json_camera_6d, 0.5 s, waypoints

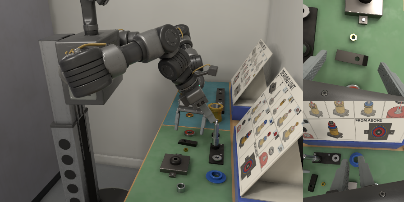R 186 49 831, 58 76 31, 1 38 -93, 19. L 160 123 1130, -16 98 -7, -92 -12 38, 101. Base. Camera 608, -4 -93 -37
{"right": {"position": [0.186, 0.049, 0.831], "rotation": [0.818, -0.537, -0.207, 0.012, 0.376, -0.927], "gripper": 0.019}, "left": {"position": [0.160, 0.123, 1.130], "rotation": [-0.367, -0.129, -0.921, -0.916, -0.123, 0.382], "gripper": 0.101}, "base": [0.000, 0.000, 0.000]}

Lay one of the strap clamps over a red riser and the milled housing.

{"right": {"position": [0.185, 0.049, 0.832], "rotation": [0.818, -0.537, -0.207, 0.012, 0.375, -0.927], "gripper": 0.019}, "left": {"position": [0.159, 0.134, 1.133], "rotation": [-0.365, -0.128, -0.922, -0.917, -0.120, 0.380], "gripper": 0.101}, "base": [0.000, 0.000, 0.000]}
